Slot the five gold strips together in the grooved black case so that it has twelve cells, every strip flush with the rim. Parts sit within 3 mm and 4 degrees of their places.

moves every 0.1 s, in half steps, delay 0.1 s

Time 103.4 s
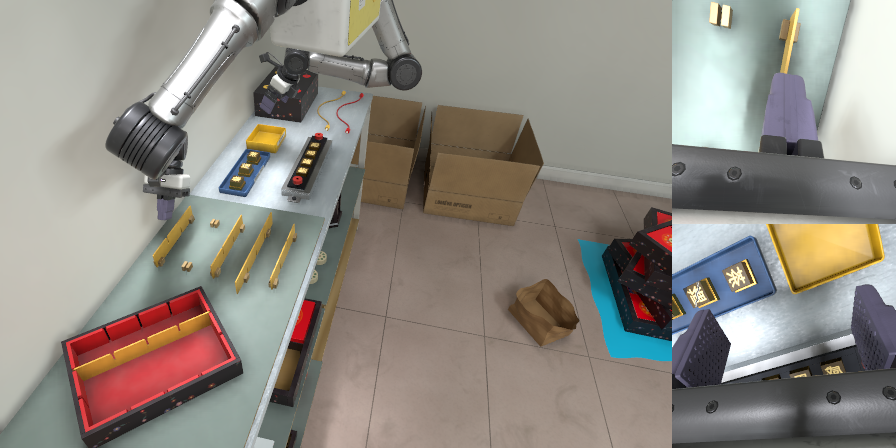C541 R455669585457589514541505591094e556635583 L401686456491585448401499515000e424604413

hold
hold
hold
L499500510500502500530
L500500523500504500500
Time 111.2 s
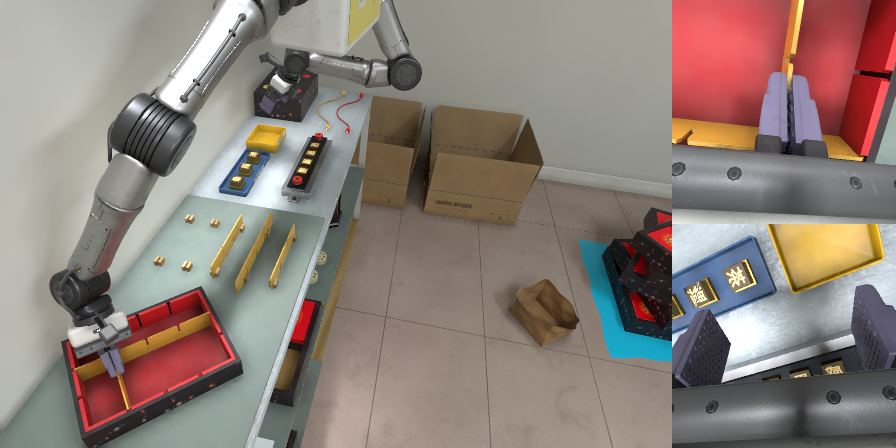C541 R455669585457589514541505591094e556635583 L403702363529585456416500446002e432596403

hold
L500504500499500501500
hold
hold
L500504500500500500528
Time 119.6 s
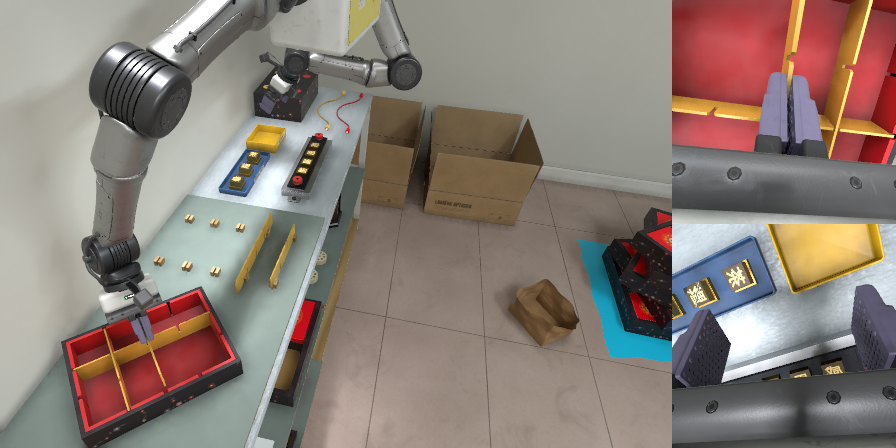C541 R455669585457589514541505591094e556635583 L417689372527587459416500445002e436573392

L500510500
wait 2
L500500500
hold
L500502500
L500506500499502501500
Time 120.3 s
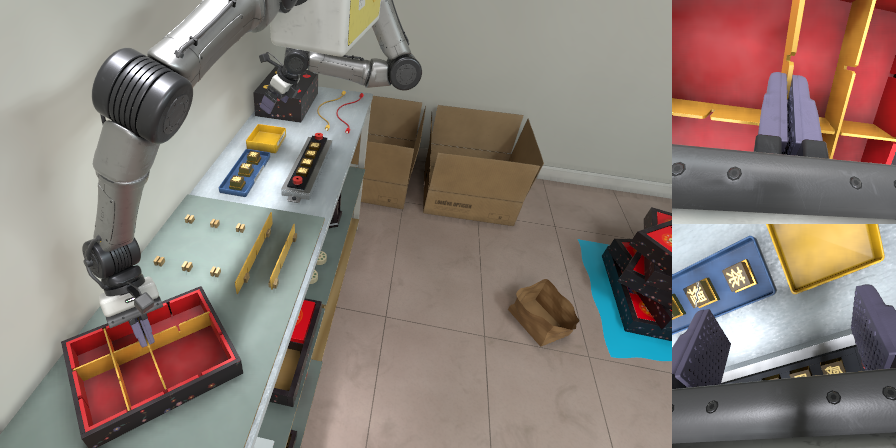C541 R455669585457589514541505591094e556635583 L417690372527587459416500445002e437575393

L497512500500502503500
L499516501
L500518500
L500522500
L500524500
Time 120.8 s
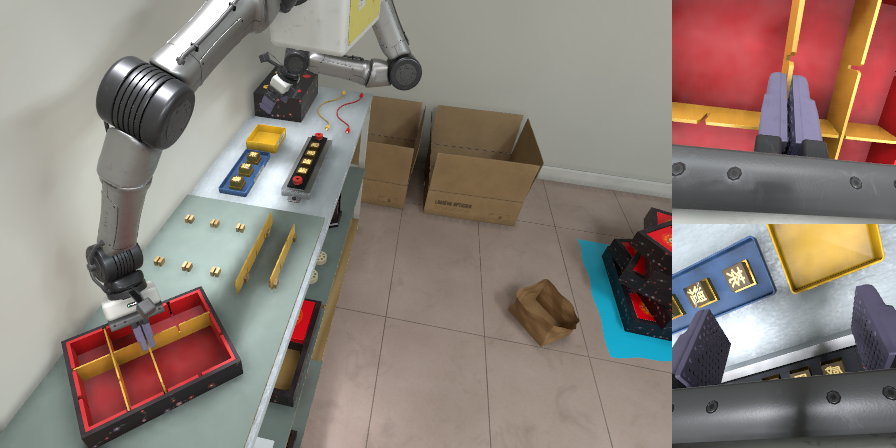C541 R455669585457589514541505591094e556635583 L417694372526587459416499446002e437578393

L501528501e493526510
L500528500
L500528500
L501528501
L501524501
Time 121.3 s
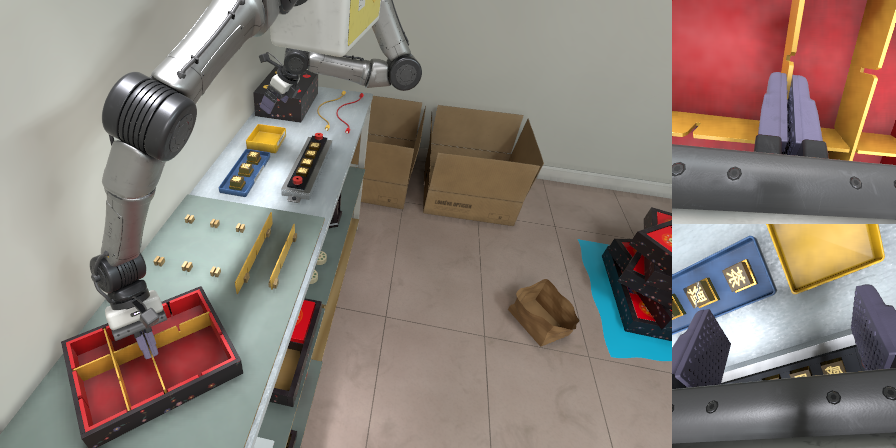C541 R455669585457589514541505591094e556635583 L417701372526587459416499446002e436584396

L501518501
hold
L500504500
hold
hold
L500504500501500501528
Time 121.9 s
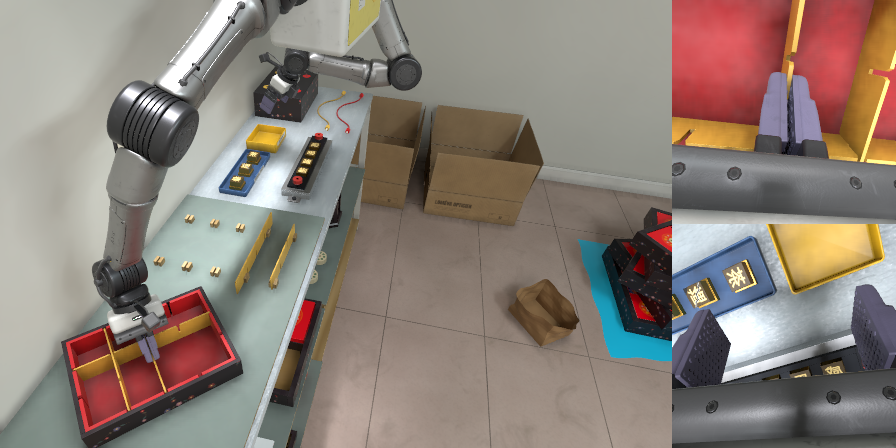C541 R455669585457589514541505591094e556635583 L417703372526587458416499446002e436588397

hold
hold
hold
hold
hold
L500498500
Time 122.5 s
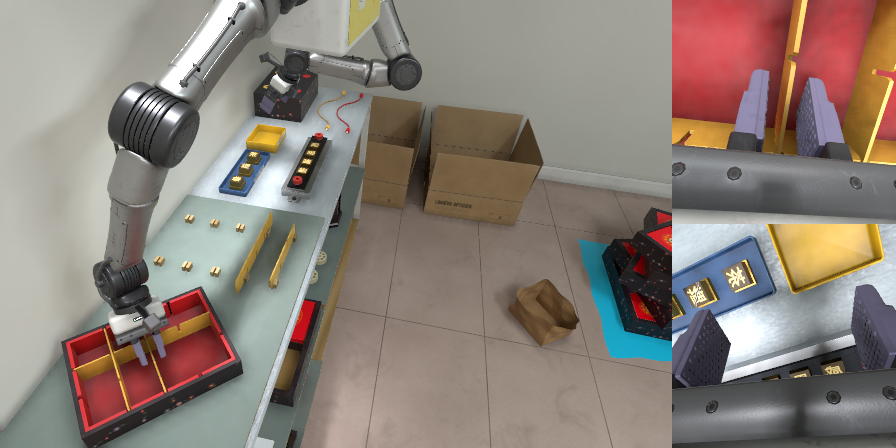C541 R455669585457589514541505591094e556635583 L417704372526587459416499446028e436588397

hold
L500490500
L500476500
L501458501
L503444503500502500500
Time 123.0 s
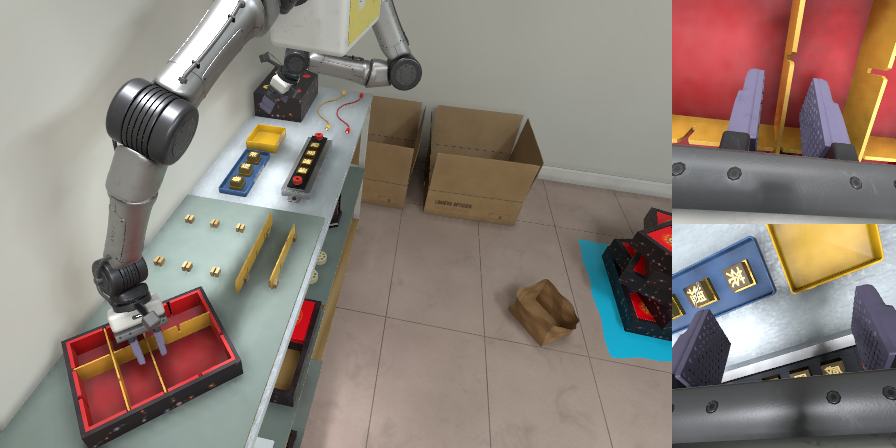C541 R455669585457589514541505591094e556635583 L417702372526587459416499446030e436586396

L514440517500506500500
L532446539500512500500
L549462561501518499500
L559476577501522499500
L564488584500524500500
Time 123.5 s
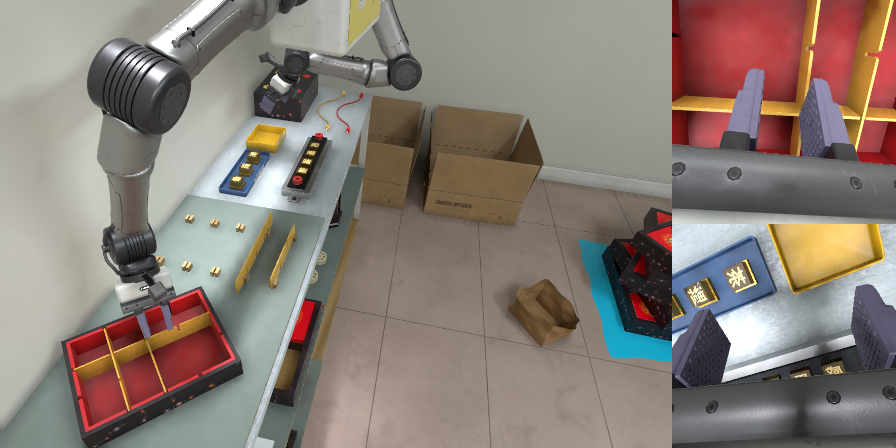C541 R455669585457589514541505591094e556635583 L423688380522587456412499453030e437570391

L565494585500524500500
L566500587500524500500
L566502587501524499500
L565502588501524499500
L564500587500526500500
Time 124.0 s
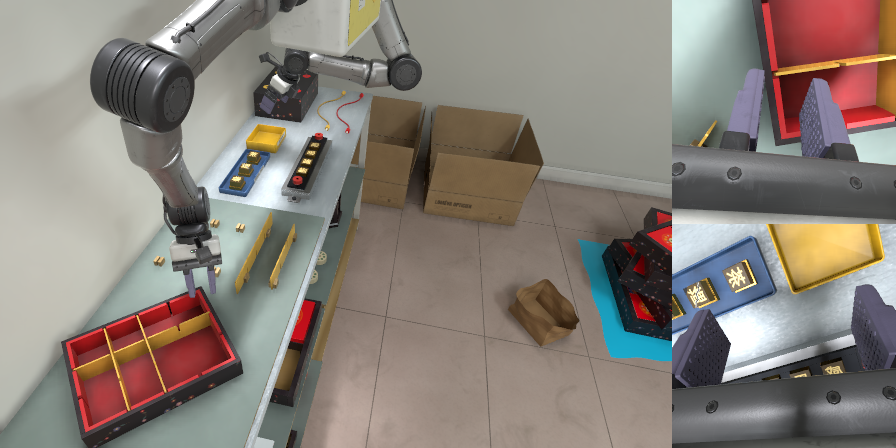C541 R455669585457589514541505591094e556635583 L440686402512587453403499474030e438571391

L566500587500526500500
L568502588500526500500
L566502587500524500500
L564502587500524500500
L564504584501524499500e523578528
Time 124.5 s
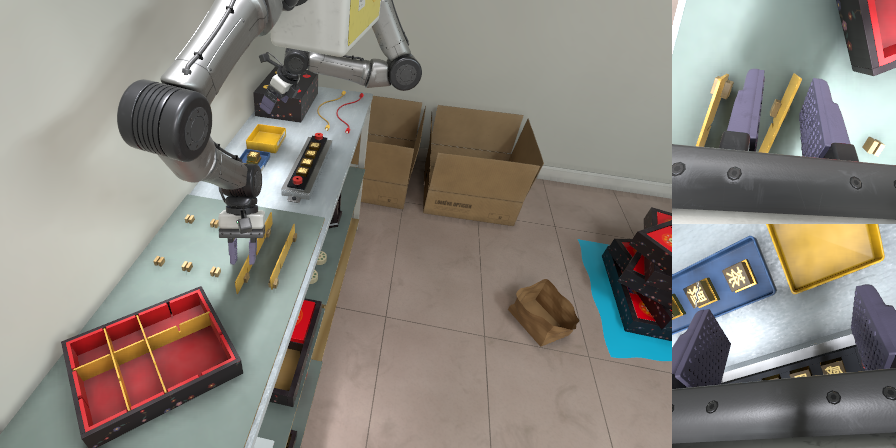C541 R455669585457589514541505591094e556635583 L457686425501587451400499497030e443586394

L564508584501524499500e525584535
L556516577500522500500
L549524567500518500500
L535530545500514500500
L516532521
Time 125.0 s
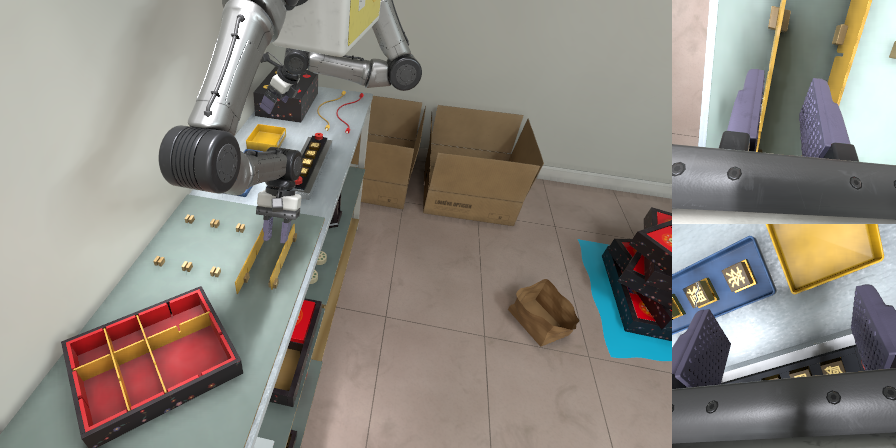C541 R455669585457589514541505591094e556635583 L472689446491588453401500517030e450607403

L504526504
hold
hold
hold
L500512500
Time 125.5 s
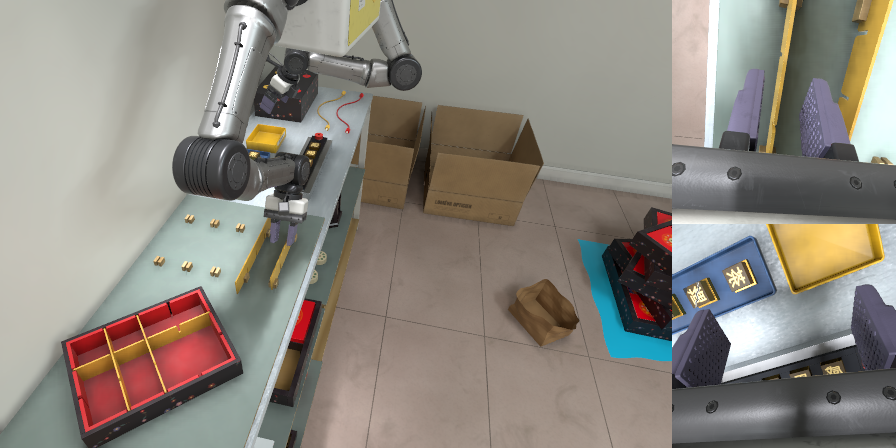C541 R455669585457589514541505591094e556635583 L474694449490588453402499520030e452612406

L500524500
L500534500
L500540500
L500538500
L499528501
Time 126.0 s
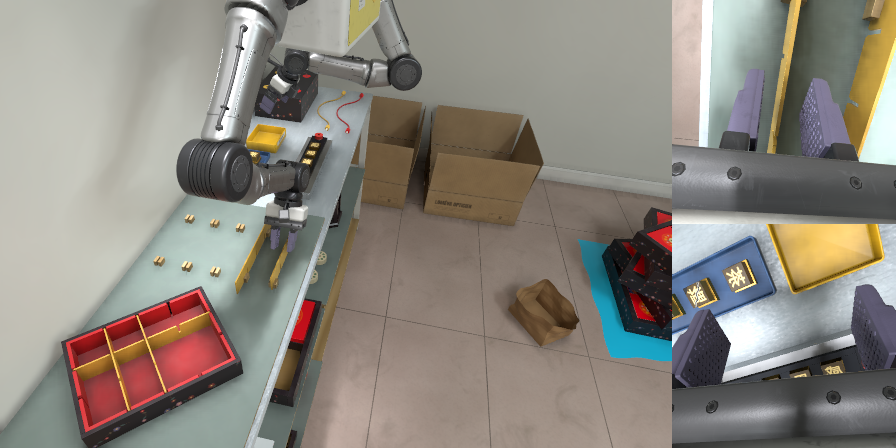C541 R455669585457589514541505591094e556635583 L474701448490588453402499520030e453614408

L499516501
hold
hold
L501498499500500500470
hold
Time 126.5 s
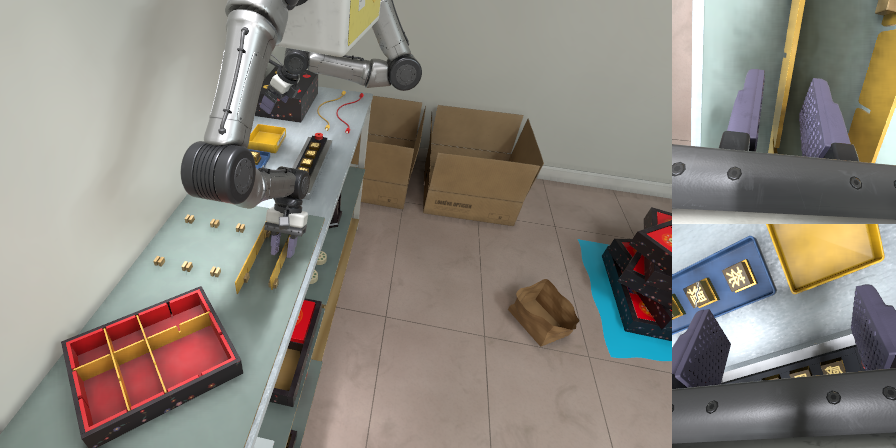C541 R455669585457589514541505591094e556635583 L474705449490588453402499520030e453616409

hold
hold
hold
hold
hold
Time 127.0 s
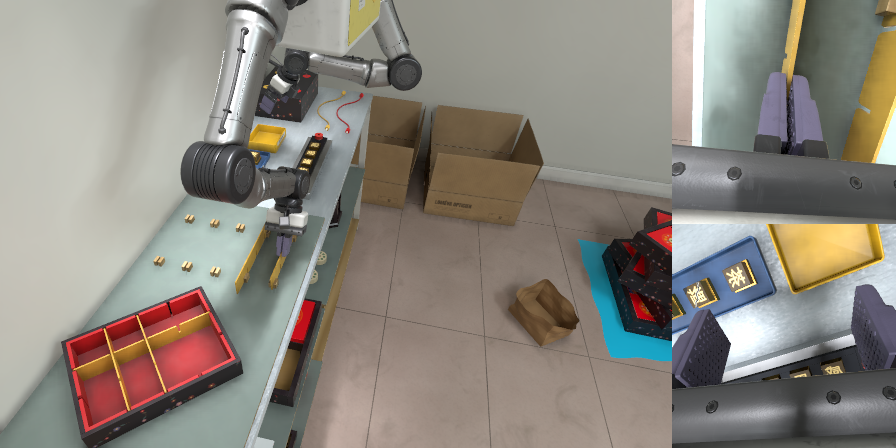C541 R455669585457589514541505591094e556635583 L474705449490588453402499520002e453616409

hold
L500484500
L500464500
L499440499
L497424497500502500500
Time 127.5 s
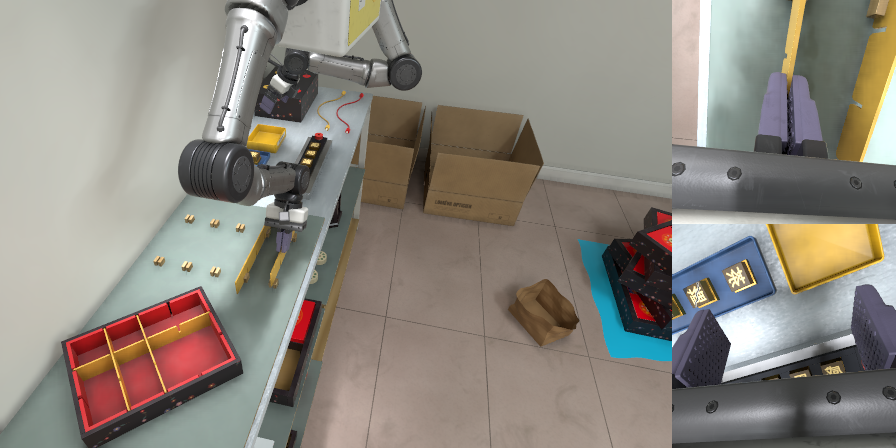C541 R455669585457589514541505591094e556635583 L474700449490588453402500520002e453615408

L491428489500510500500
L486442480500520500500
L478462471500530500500
L473476465500536500500
L470490462500538500500
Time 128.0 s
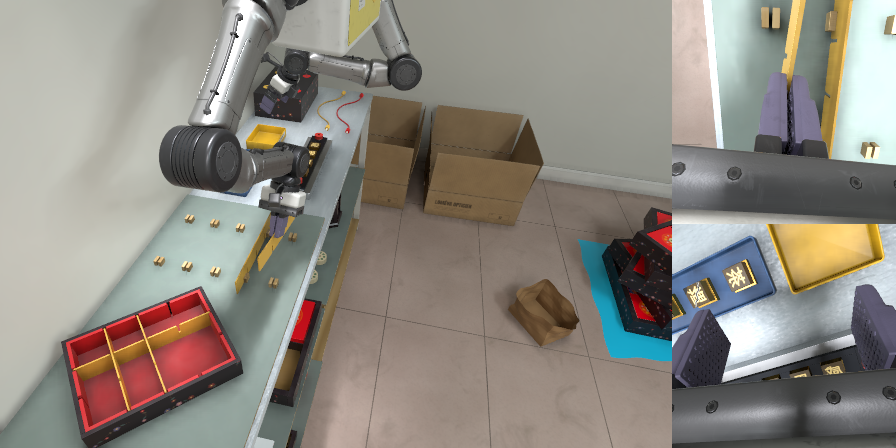C541 R455669585457589514541505591094e556635583 L471685444483588456407500536002e450604401

L473496462500538500500
L471498461500540500500
L471498461500540500500
L470500462500540500500
L473500462500540500500
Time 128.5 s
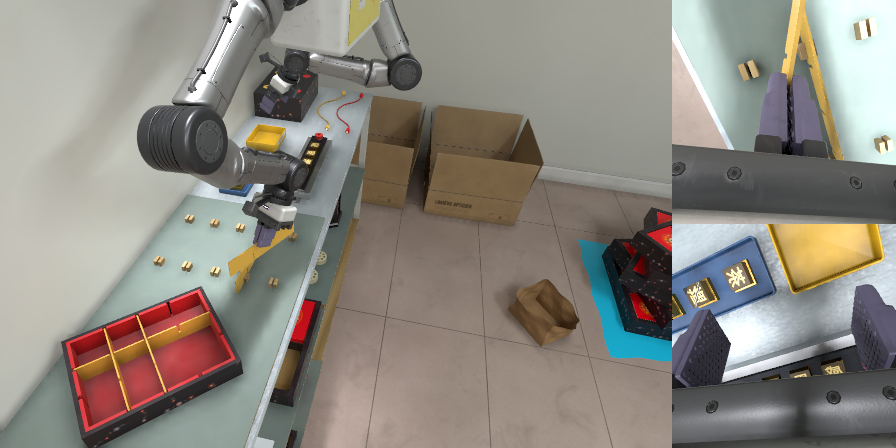C541 R455669585457589514541505591094e556635583 L463684434468588464425500566002e446593396

L473500462500540500500
L471500461500540500500
L470500462500540500500
L471500464500540500500
L474500464500540500500
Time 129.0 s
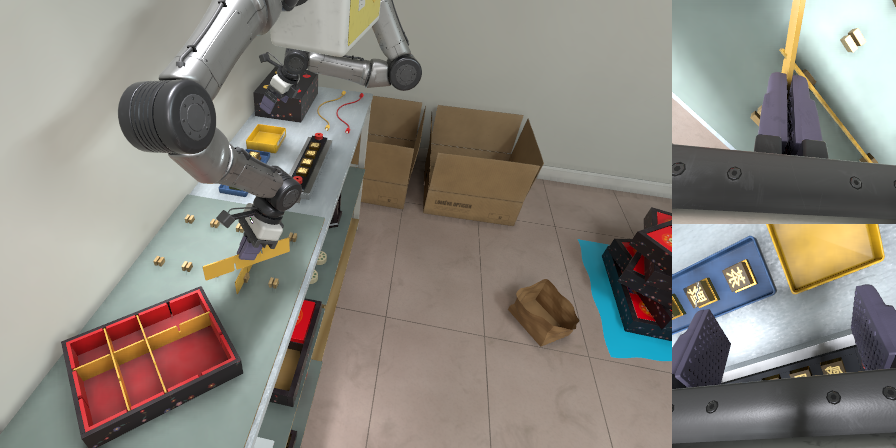C541 R455669585457589514541505591094e556635583 L455684424458588478454500589002e443582392

L473500462501538501500
L473500462500538500500
L474498464500540500500
L474498464500540500500
L474500464500540500500
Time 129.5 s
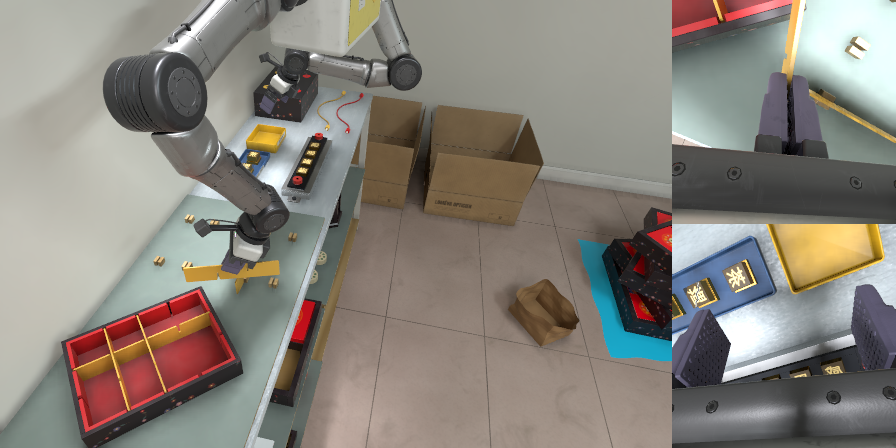C541 R455669585457589514541505591094e556635583 L448684414452588495489500599002e442572390

L473500462500540500500
L473500462500540500500
L474500464500540500500
L474500464500540500500
L475498462500538500500
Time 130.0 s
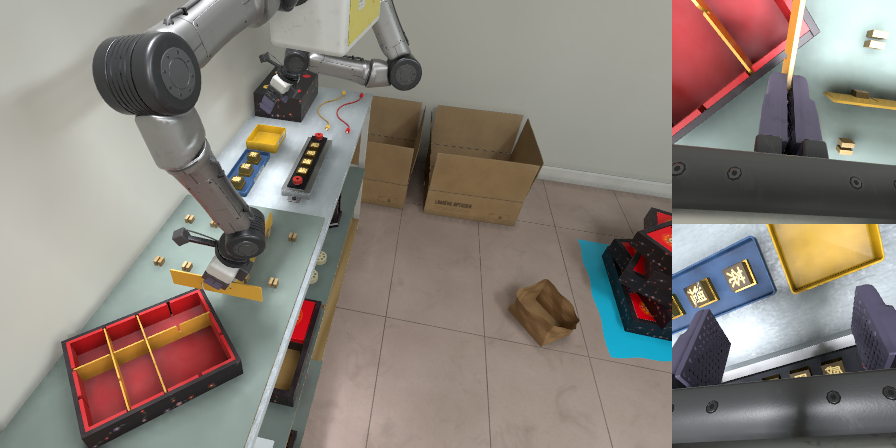C541 R455669585457589514541505591094e556635583 L442684404454588512525500597002e441565389

L475500462500538500500
L475500462500540500500
L474500464500540500500
L475500462500540500500
L477500464500540500500
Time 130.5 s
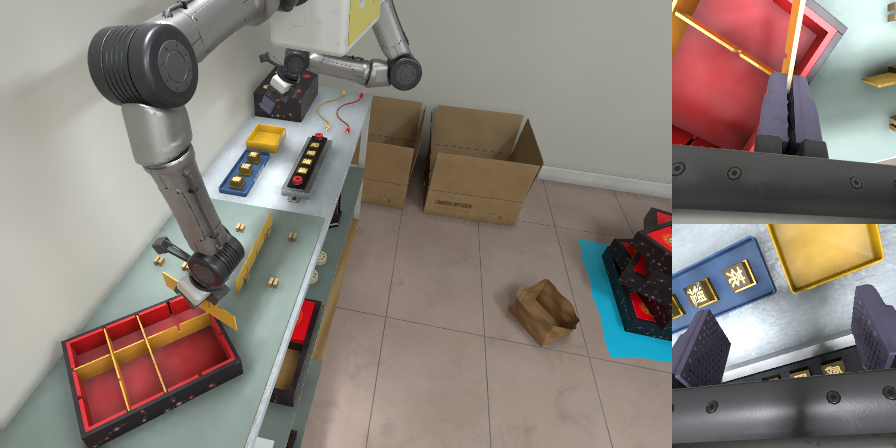C541 R455669585457589514541505591094e556635583 L434684393462588529560500580002e441563389

L478504465501538501500
L478506468499536501500
L483514472500532500500
L485518475500526500500
L490522485500518500500
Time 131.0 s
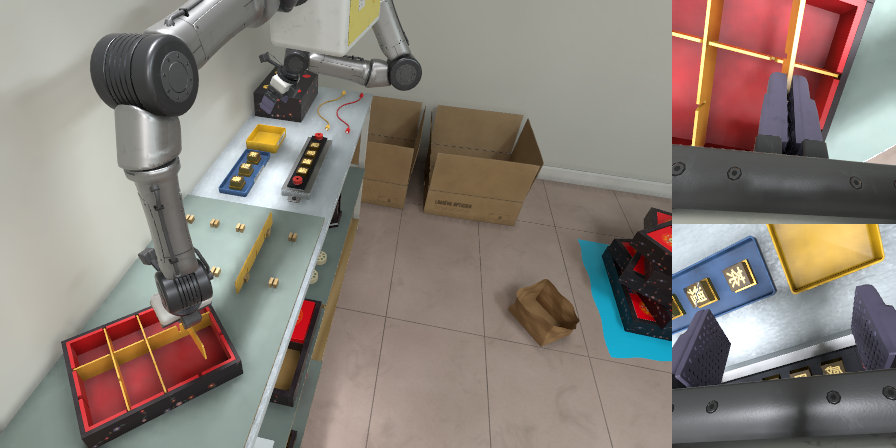C541 R455669585457589514541505591094e556635583 L430686386472588539580500559002e440566390

L496522493
L499518499500502500500
L500510500
L500504500
L500502500
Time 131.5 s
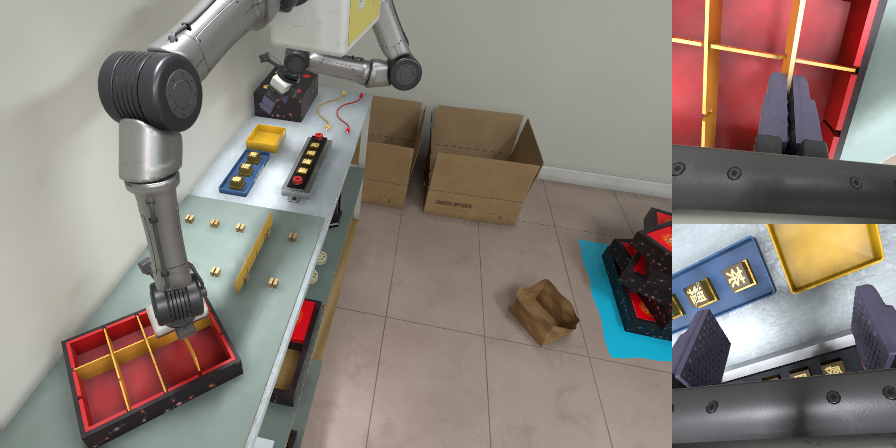C541 R455669585457589514541505591094e556635583 L429690384474588540584500555002e441571390

hold
hold
L500506497
L501512496
L503516497
L501518499
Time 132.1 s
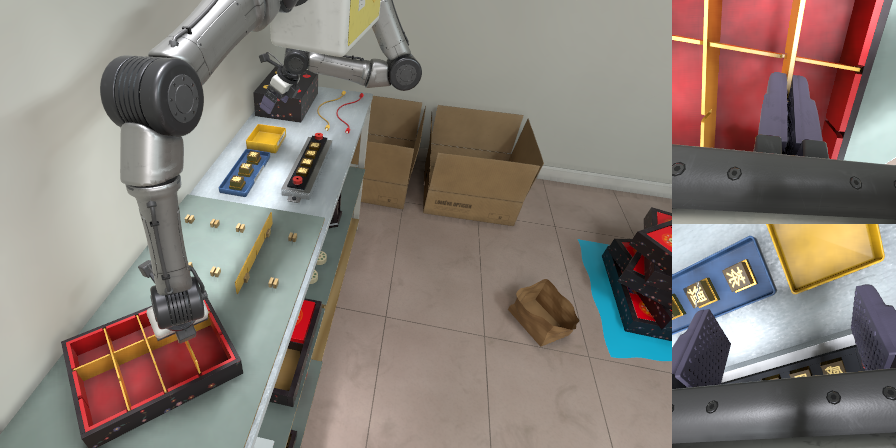C541 R455669585457589514541505591094e556635583 L429692384474588540584500555002e441573391

L500522500e494524509
L500524500
L499528501
L500530500
L500530500
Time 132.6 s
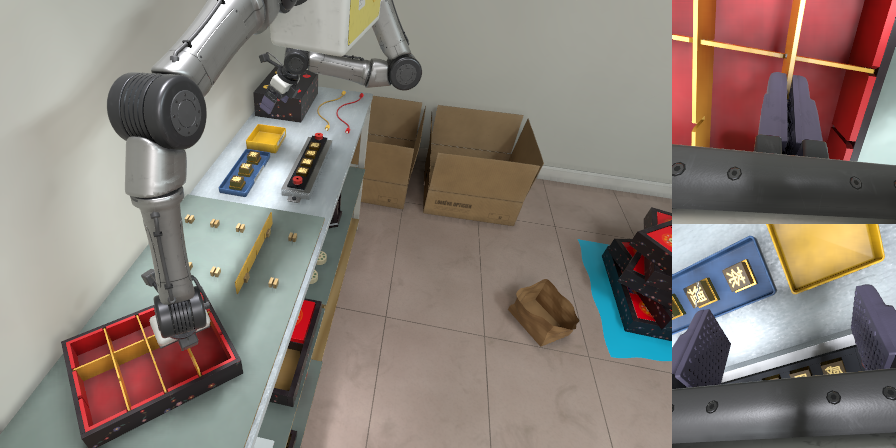C541 R455669585457589514541505591094e556635583 L429698384474588541584500555002e440580393

L500528500
L500522500
L500518500
hold
hold
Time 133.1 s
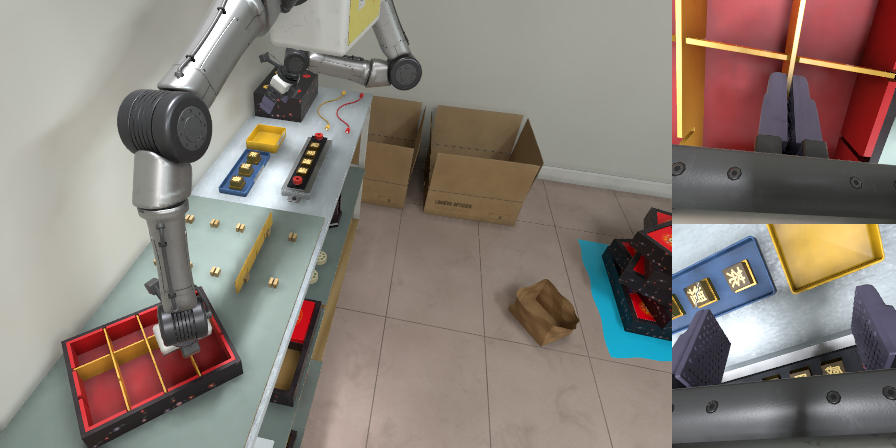C541 R455669585457589514541505591094e556635583 L429703384474588540584500555002e441587395

hold
L500504500500500500528
hold
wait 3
L500498500
hold
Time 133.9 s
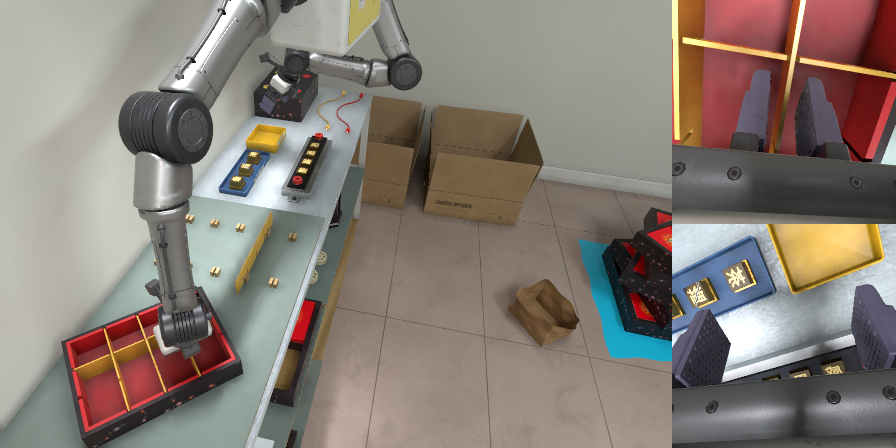C541 R455669585457589514541505591094e556635583 L429704384474588540584500555027e441587395

hold
L500492500
L500476500
L500456500
L500436503500496500500
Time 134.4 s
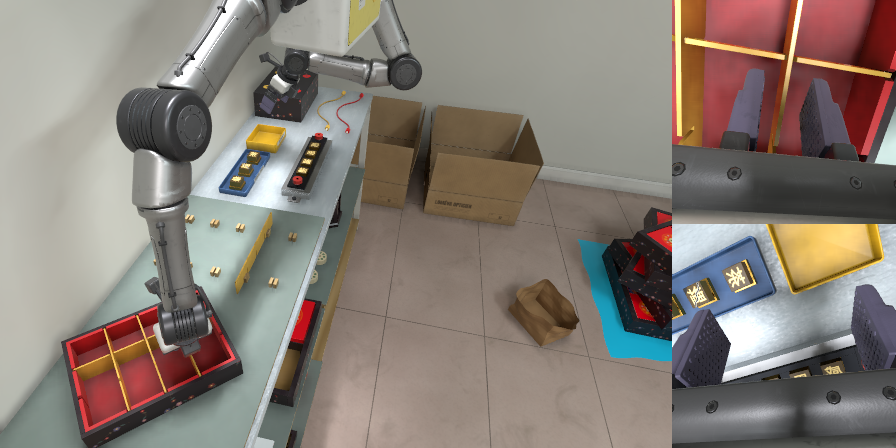C541 R455669585457589514541505591094e556635583 L429702384474588540584500555030e441585394

L504432513500488500500
L507446524500480500500
L510466535500472500500
L512480542500466500500
L513490544501462499500
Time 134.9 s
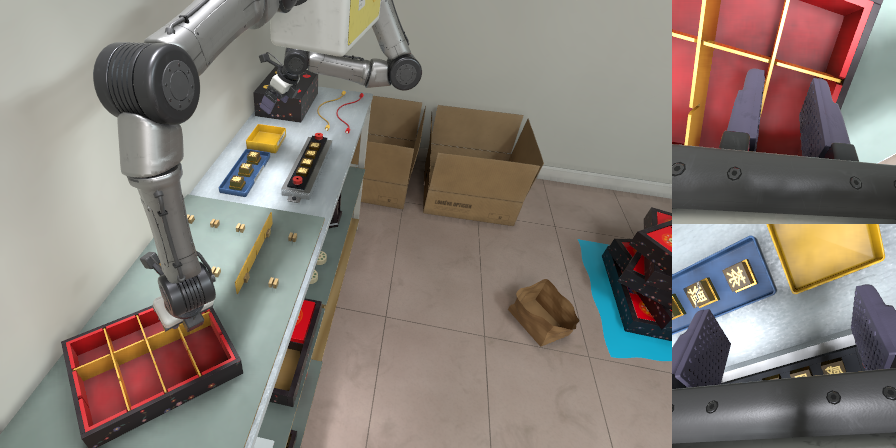C541 R455669585457589514541505591094e556635583 L430688388469588536576500565030e440568390

L513496544501460499500
L513498544500460500500
L513500544500462500500
L515502542501462501500
L516502544501460501500
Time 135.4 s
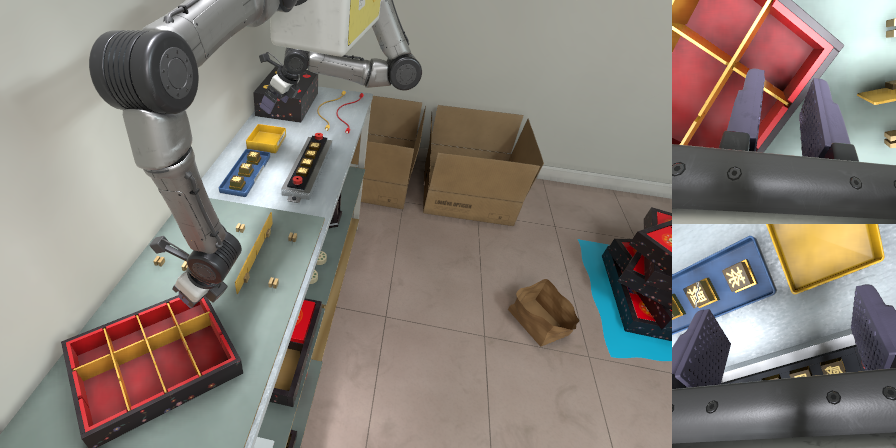C541 R455669585457589514541505591094e556635583 L434686400458588523548500587030e440565389

L516500544500460500500
L513500544500460500500
L513500541500460500500
L515500542500462500500
L516500544500462500500
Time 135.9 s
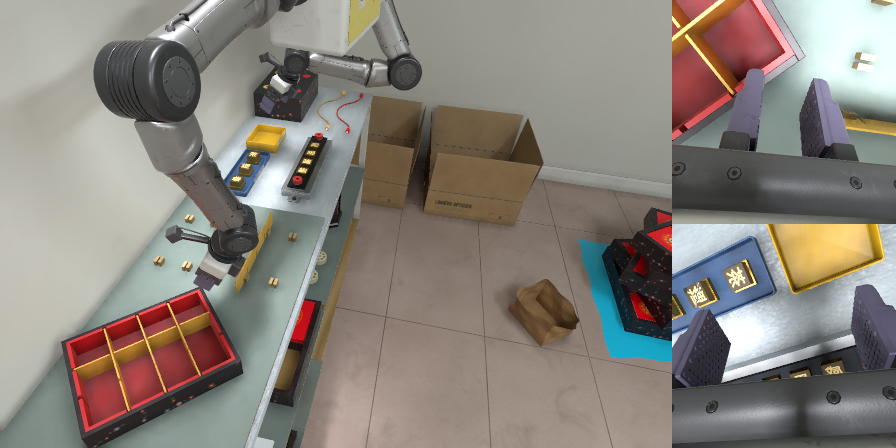C541 R455669585457589514541505591094e556635583 L438686411452588507514500599030e441568390

L515500545500460500500
L516500544500460500500
L516500544500462500500
L518500542500462500500
L516500544500460500500
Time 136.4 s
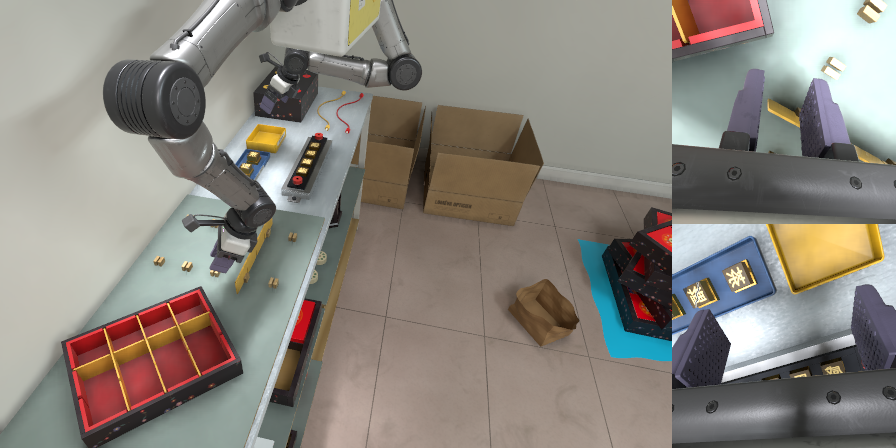C541 R455669585457589514541505591094e556635583 L442686422453588490479500598030e441575391

L516502544500460500500
L516502544500462500500
L519500544501462501500e497544517
L519500544501462501500
L516500544500462500500
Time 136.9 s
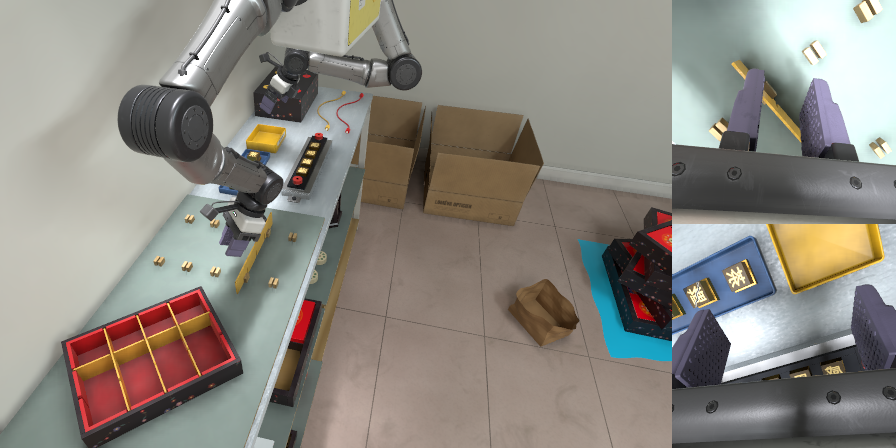C541 R455669585457589514541505591094e556635583 L446686434459588475446499584030e441586394

L518500545500460500500
L518500545500460500500
L519500544500462500500
L519500544500462500500
L519502544500462500500
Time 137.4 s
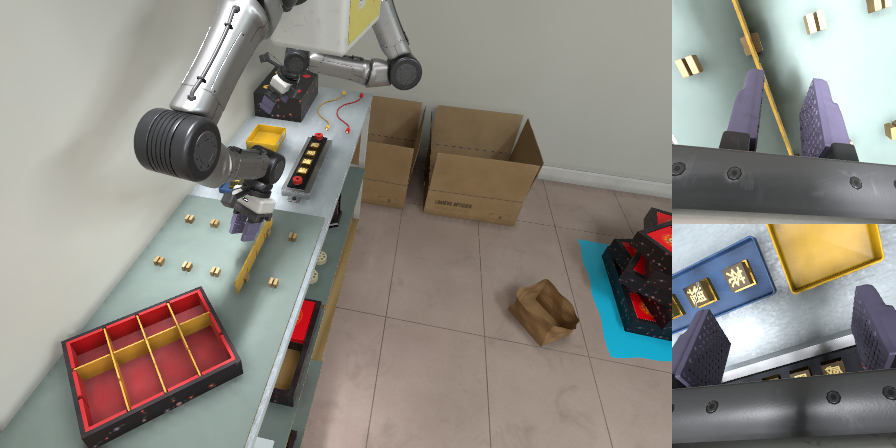C541 R455669585457589514541505591094e556635583 L451686445470588462420499560030e442598400

L519504544500462500500
L518508545500462500500
L516514541500464500500
L515522537500470500500
L512528525500480500500
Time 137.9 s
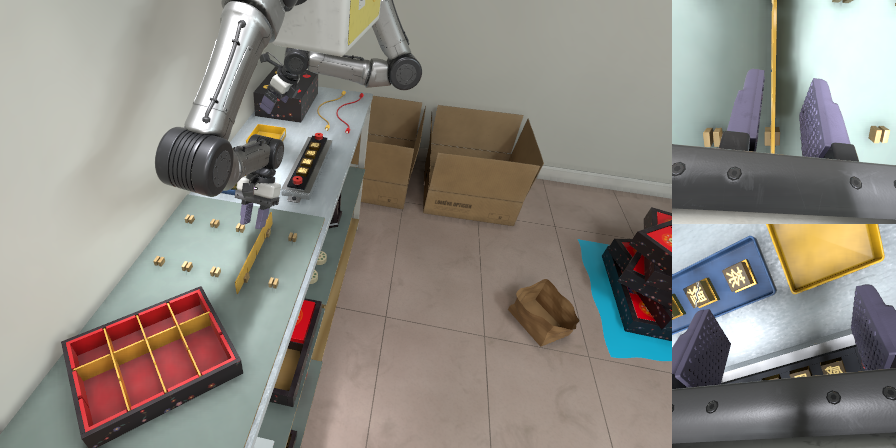C541 R455669585457589514541505591094e556635583 L456688458486588454404499527030e446612408

L507532513500488500500
L503526503
L500514500
hold
hold
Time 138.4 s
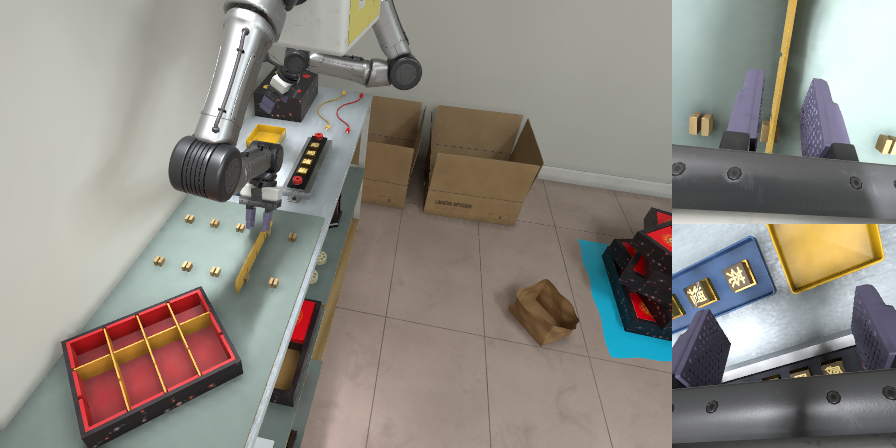C541 R455669585457589514541505591094e556635583 L458694460490588453402499520030e448616411

hold
L500510500
L500524500
L500536500
L500540500
L500536500
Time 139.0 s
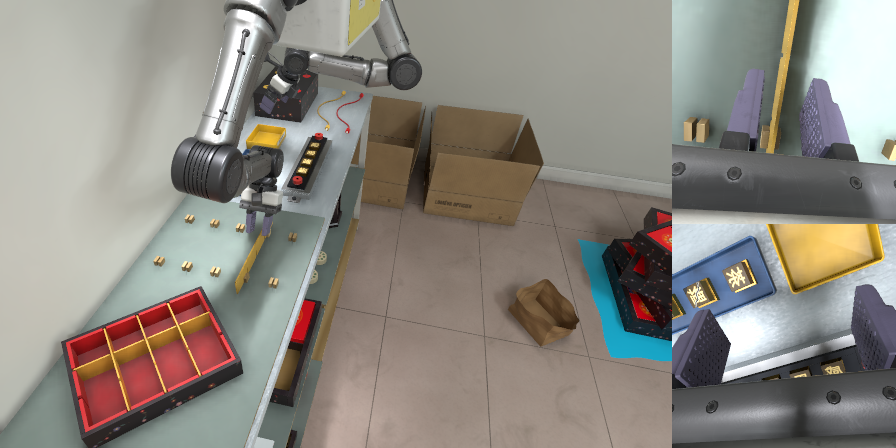C541 R455669585457589514541505591094e556635583 L457699460490588453402499520030e448618412

L500528500
L500516500
hold
hold
L500500500500500500470
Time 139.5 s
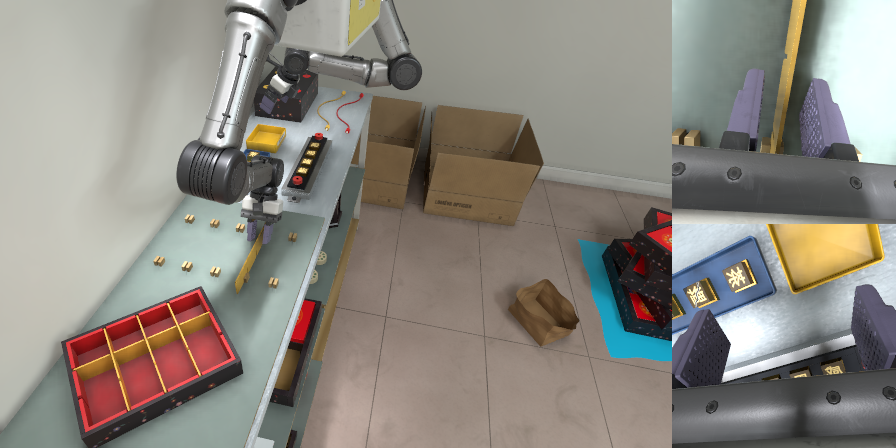C541 R455669585457589514541505591094e556635583 L458705460490588453402499520030e449620414

hold
hold
hold
hold
hold
hold
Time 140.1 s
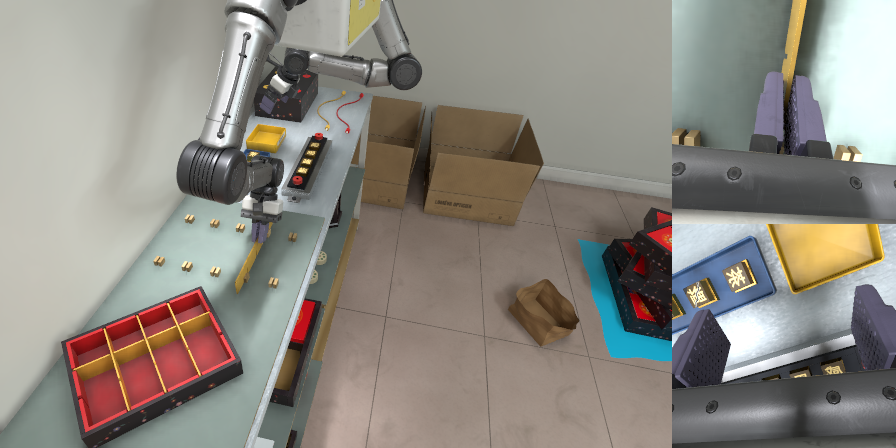C541 R455669585457589514541505591094e556635583 L458705460490588453402499520003e449620414

hold
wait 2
L500484500
L500464500
L499442499e484476482
L497428494
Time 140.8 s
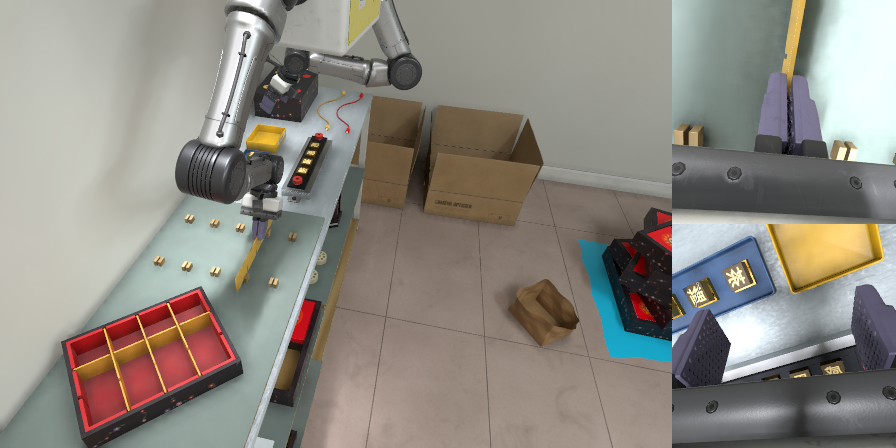C541 R455669585457589514541505591094e556635583 L458701460490588453402499520002e449619413

L491430478499506499500
L485442455499512499500
L475460428500518500500
L468474410500522500500
L463486397500526500500
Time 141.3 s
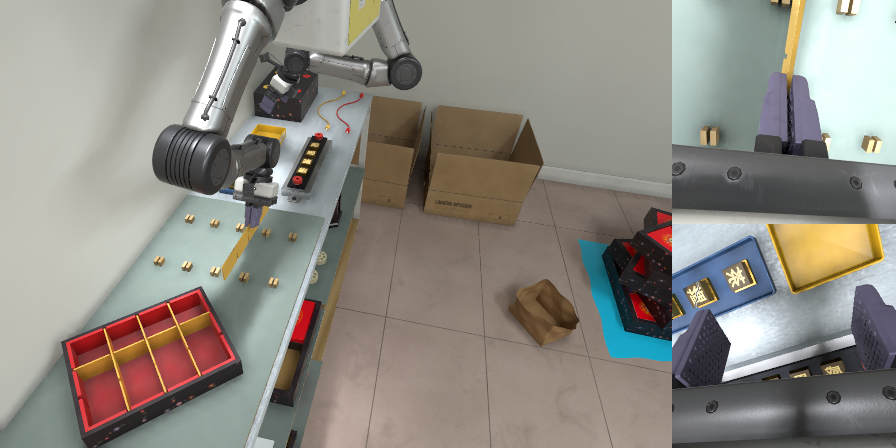C541 R455669585457589514541505591094e556635583 L454686452486588454404499527002e444605404

L463492394500526500500
L463498392500526500500
L463500392500528500500
L462500393500528500500
L462498393500528500500
